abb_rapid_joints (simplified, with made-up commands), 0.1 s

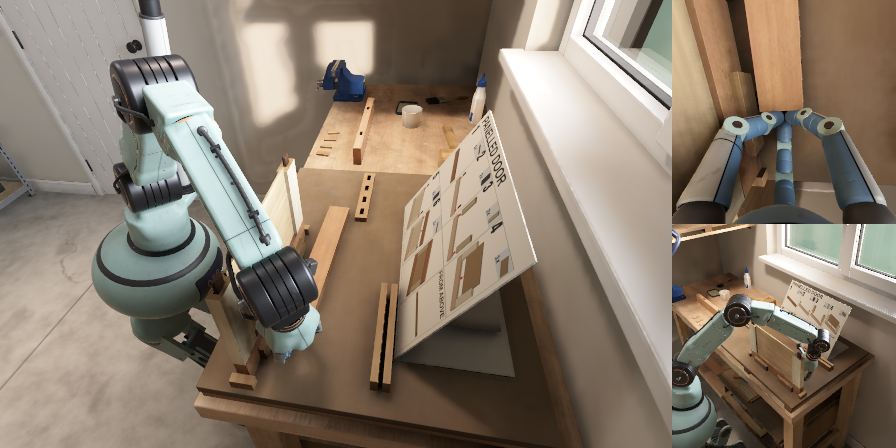R joints 41 30 81 15 80 -7, 381 -284 62, -14 31 -94, 75 -58 -31, 3, tips 0 -9 146, 9 5 147, -8 5 146. Torso joints 199. Base. Camera 552 -620 628, -18 74 -65, 98 19 -5
MoveAbsJ [40.6,30.0,81.3,15.2,79.7,-7.2], v10, fine, tool0;
g_MoveTo 3.5;
Set_thumb [0.0,-9.1,146.1];
Set_index [8.8,5.3,146.7];
Set_middle [-8.4,5.1,146.4];
Set_torso [199.3];
Set_base [0.0,0.0,0.0];

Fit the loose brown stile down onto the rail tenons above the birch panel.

MoveAbsJ [38.3,27.2,85.9,15.7,77.5,-5.6], v200, fine, tool0;
g_MoveTo 4.7;
Set_thumb [0.0,-10.1,146.8];
Set_index [9.0,5.5,146.9];
Set_middle [-8.7,5.5,146.6];
Set_base [0.0,0.1,0.0];
